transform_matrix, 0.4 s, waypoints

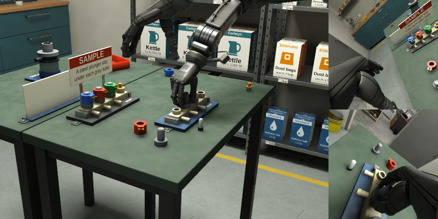R 498 44 49, 0 0 -100, 50 87 0, 26, tips 13 20 104, 20 59 105, 5 58 105, -8 34 53, -18 33 49. L 505 333 260, 0 0 -100, -100 0 0, 81, tips 13 10 103, 18 -89 104, 3 -90 105, -11 -90 102, -24 -88 86. Base. Camera 262 1067 447, 26 -89 -37, -96 -29 2
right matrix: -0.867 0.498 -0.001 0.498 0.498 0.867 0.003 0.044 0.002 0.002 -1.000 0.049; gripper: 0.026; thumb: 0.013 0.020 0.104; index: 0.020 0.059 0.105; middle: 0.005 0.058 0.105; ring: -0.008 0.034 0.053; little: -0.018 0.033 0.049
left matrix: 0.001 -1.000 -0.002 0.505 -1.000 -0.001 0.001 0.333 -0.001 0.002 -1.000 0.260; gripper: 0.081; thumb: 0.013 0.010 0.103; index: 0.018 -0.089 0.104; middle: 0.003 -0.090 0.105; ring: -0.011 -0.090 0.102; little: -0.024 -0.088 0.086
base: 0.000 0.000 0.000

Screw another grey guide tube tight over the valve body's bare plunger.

right matrix: -0.540 0.842 -0.001 0.498 0.842 0.540 0.003 0.044 0.003 0.000 -1.000 0.049; gripper: 0.010; thumb: 0.016 0.047 0.094; index: 0.018 0.042 0.100; middle: 0.005 0.044 0.099; ring: -0.008 0.034 0.051; little: -0.018 0.033 0.046
